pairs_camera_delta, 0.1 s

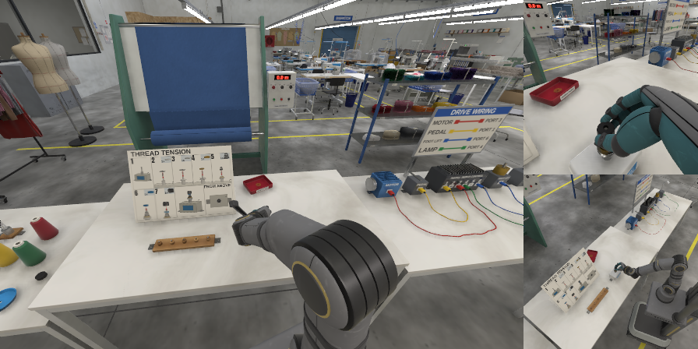R -23 145 716, -37 24 90, 85 -30 43, 14, tips 12 27 104, 19 52 105, 4 54 106. Base. Camera 636, 0 -82 -57

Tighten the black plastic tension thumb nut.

position x=+0 y=+1 z=-1 rotation rx=+0.0 ry=+10.3 rz=+7.1 grip=-13 thumb thumb_x=+7 thumb_y=+39 thumb_z=-23 index index_x=-2 index_y=-23 index_z=-12 middle middle_x=+1 middle_y=-17 middle_z=-7 | base forward=+0 left=+0 turn_left=+0.0
